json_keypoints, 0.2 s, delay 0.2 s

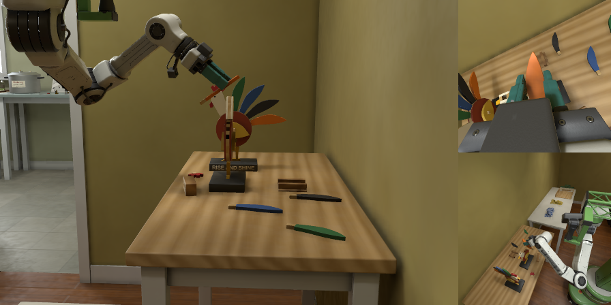R 758 216 1104, 77 -2 -64, -17 -97 -18, 30. Base. Camera 859 -1178 1175, -6 98 -19, 100 6 0
{"arm": {"points": [665.2, 218.0, 1180.6, 761.9, 240.3, 1108.6, 753.3, 192.0, 1099.4]}, "base": [0.0, 0.0, 0.000]}

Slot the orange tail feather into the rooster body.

{"arm": {"points": [636.7, 214.0, 1137.6, 741.4, 215.0, 1078.1, 735.1, 197.3, 1070.2]}, "base": [-0.1, -0.1, 0.000]}
